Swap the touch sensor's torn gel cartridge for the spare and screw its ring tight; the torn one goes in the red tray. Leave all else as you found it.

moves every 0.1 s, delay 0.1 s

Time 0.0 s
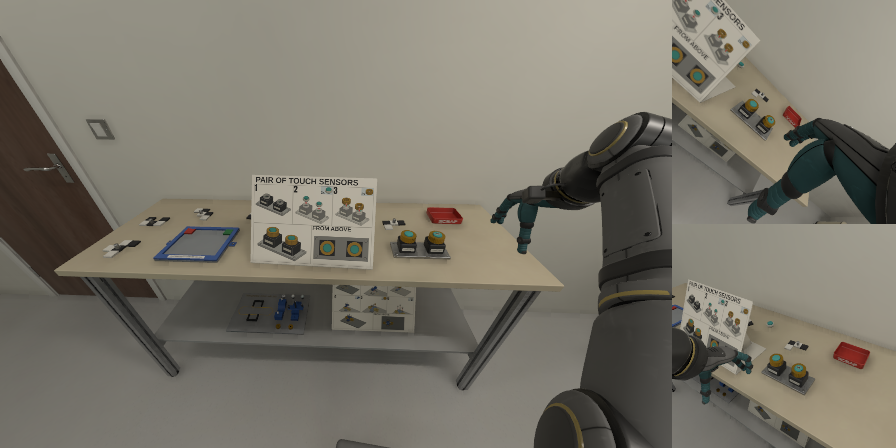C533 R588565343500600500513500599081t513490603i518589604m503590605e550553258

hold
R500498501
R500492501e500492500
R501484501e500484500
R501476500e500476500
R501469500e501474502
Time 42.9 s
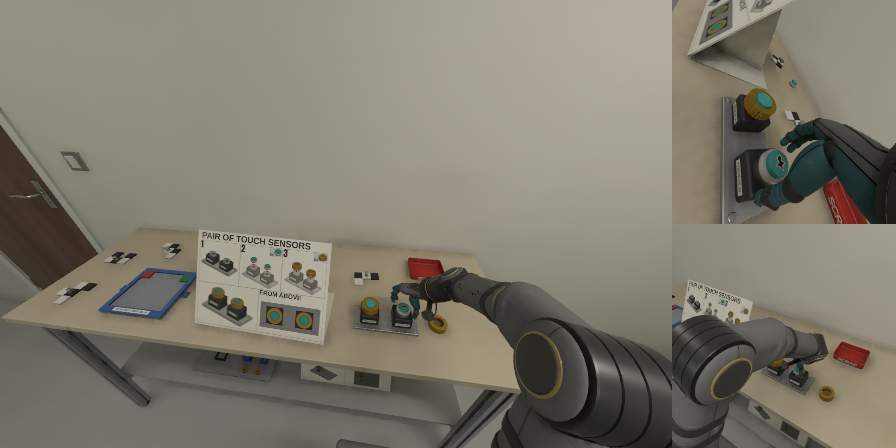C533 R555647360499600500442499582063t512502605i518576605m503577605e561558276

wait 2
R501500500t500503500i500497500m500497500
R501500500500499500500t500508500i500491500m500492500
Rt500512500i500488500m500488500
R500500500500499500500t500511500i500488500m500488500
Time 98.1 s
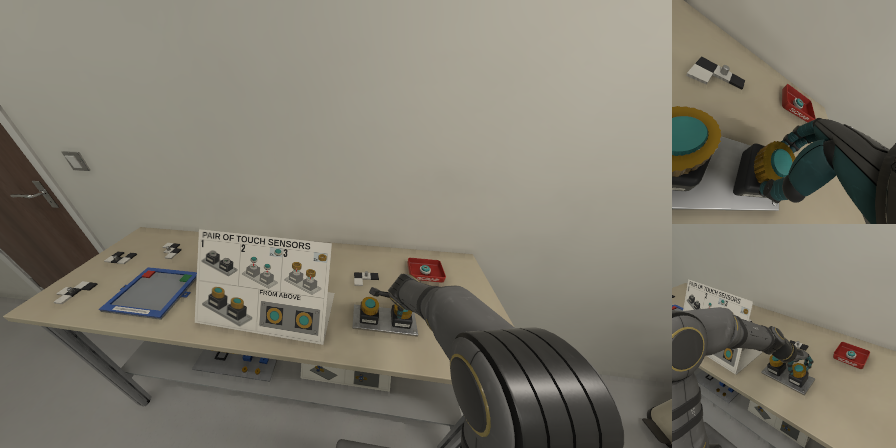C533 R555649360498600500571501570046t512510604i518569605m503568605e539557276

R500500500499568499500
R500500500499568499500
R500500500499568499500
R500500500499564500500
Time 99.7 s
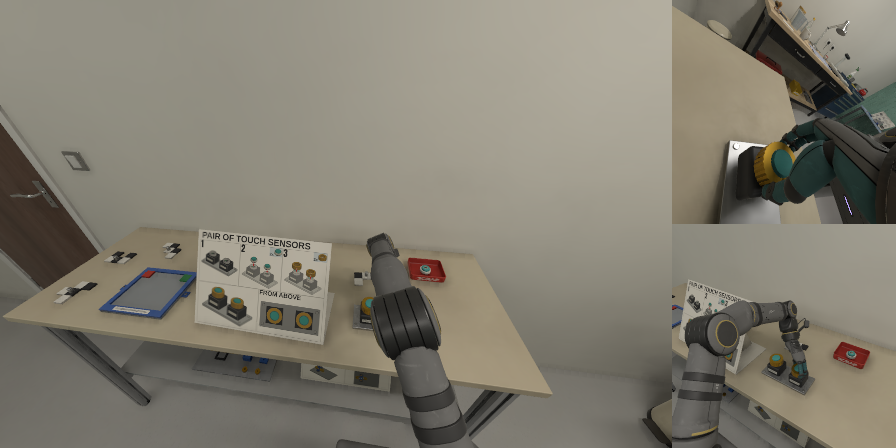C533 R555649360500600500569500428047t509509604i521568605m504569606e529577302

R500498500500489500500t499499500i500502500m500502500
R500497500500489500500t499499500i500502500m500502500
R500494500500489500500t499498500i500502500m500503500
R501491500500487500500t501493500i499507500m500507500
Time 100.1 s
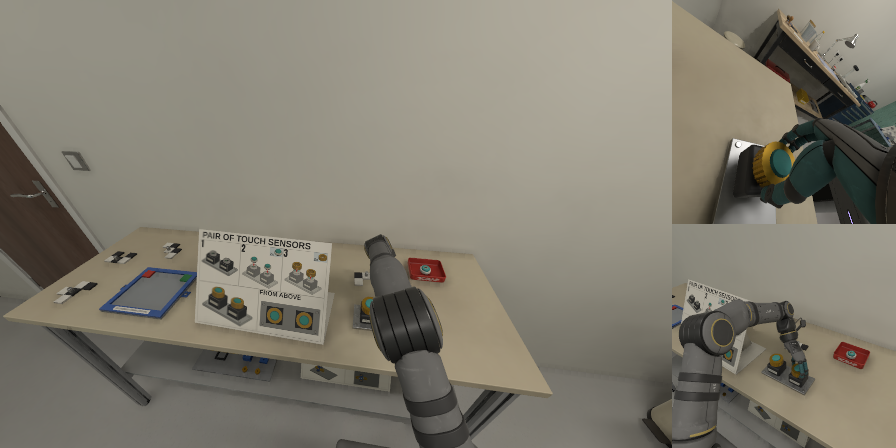C533 R555648360500600500577500437052t508507604i521571605m504571606e529575300

R501486500500484500500t503489500i498512500m500512500
R501481500500482500500t504489500i498511500m500511500
R500476499500482500500t503494500
R500471494500482500500t502498500i499502500
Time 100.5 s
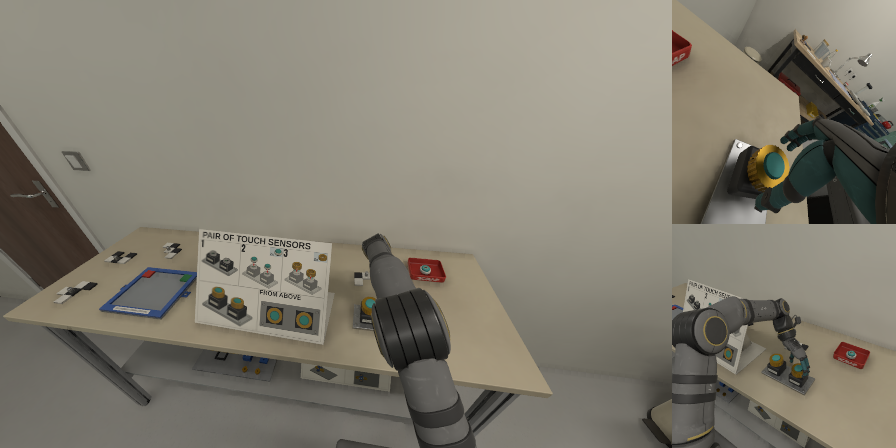C533 R555643360500600500588500452075t511495604i519583605m504582606e529570295

R500468487500482500500
R499465477500482500500i499500500
R499466471500482500500
R499471472500485500500
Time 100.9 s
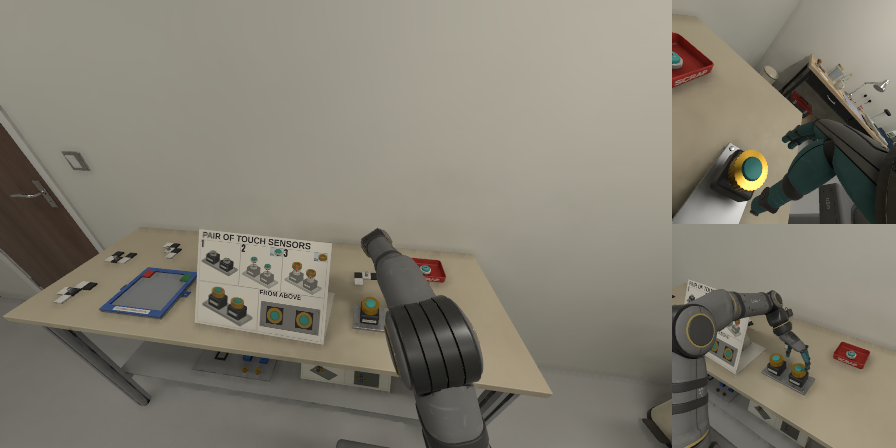C533 R555632355500600501596500473076t512495604i518584605m504584606e533561282

R499478477500488500500
R500487487
hold
hold
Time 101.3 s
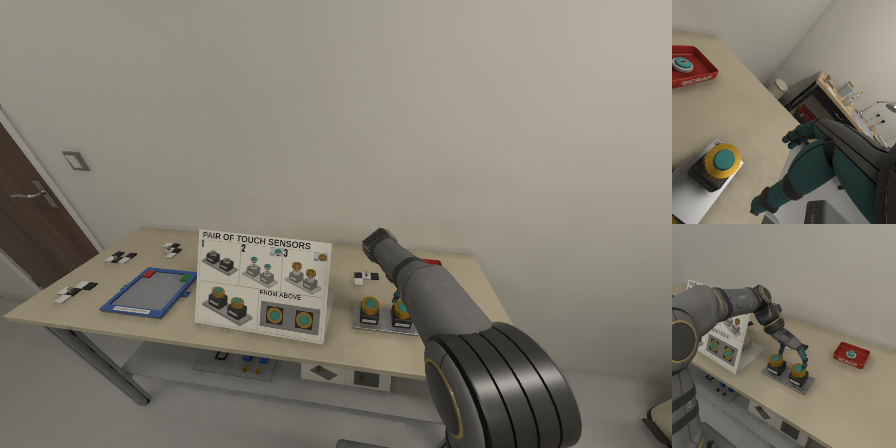C533 R554625348500600501599501486076t512495604i518584605m504584606e538556273

hold
hold
hold
hold
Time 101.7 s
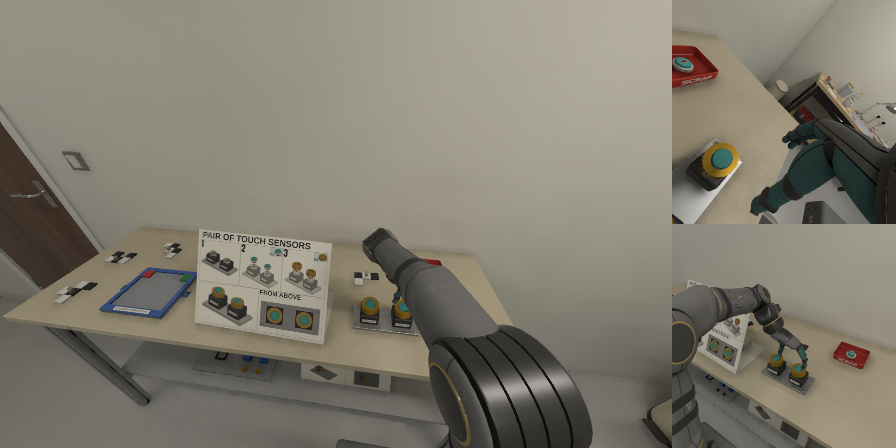C533 R554625348500600501599500486076t512495604i518584605m504584606e538556274

hold
hold
hold
hold
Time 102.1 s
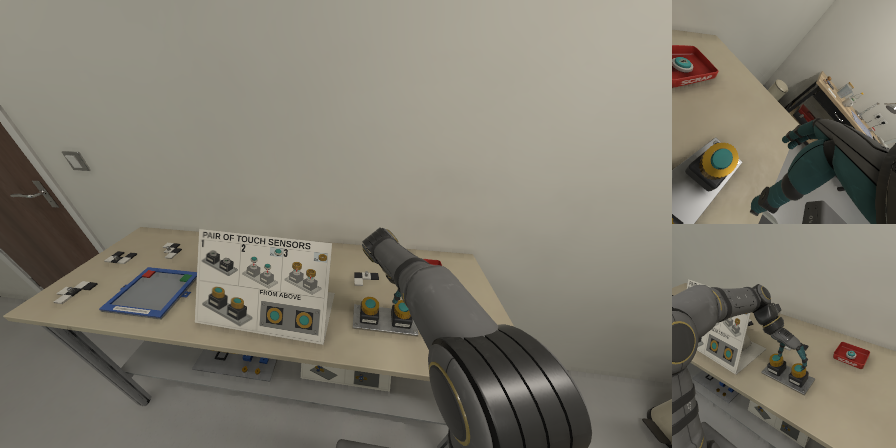C533 R554625348500600501599500486076t512495604i518584605m504584606e538556274

hold
hold
hold
hold
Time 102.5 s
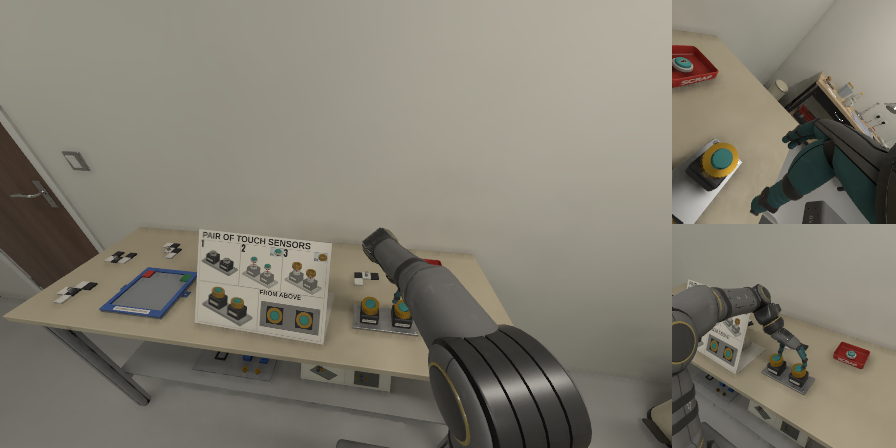C533 R554625348500600501599500486076t512495604i518584605m504584606e538556274

done
